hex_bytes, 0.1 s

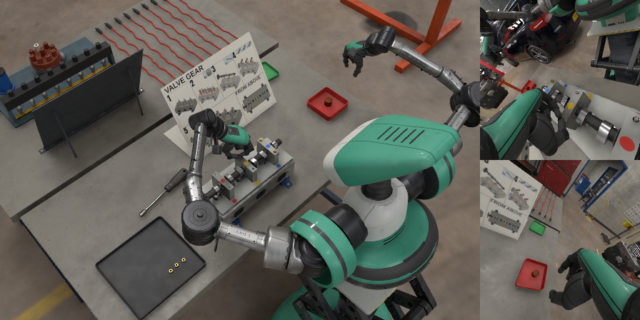R 363 1154 1270, 0 100 0, -43 0 90, 23, tips 15 21 125, 15 73 125, 6 44 74, -10 40 66, -21 39 59. L -27 1249 965, -1 100 1, -96 -1 -26, 0, tips 20 -36 106, 18 -56 108, 6 -45 62, -10 -43 56, -22 -42 51. Base. Camera 1404, -1 80 61, 100 2 0

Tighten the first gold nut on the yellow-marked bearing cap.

800800800800800800C398008008008008008008008008008008008008008008008087F88007FF806AA0FE7800800800800800800800800800800800800800800800800800800
